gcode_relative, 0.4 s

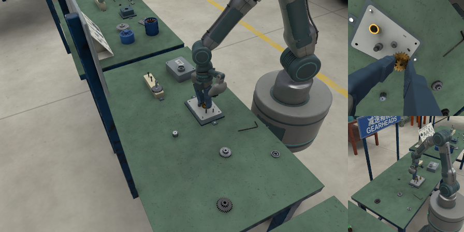R 363 -214 909, 0 16 -99, 3 99 16, 24. Base. Camera 1029 326 1717, -46 -53 -72, -71 70 -6

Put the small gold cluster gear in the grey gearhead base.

G91 G1 X1.2 Y-0.1 Z-13.8 A0.6 B0.0 C0.0 S15.7
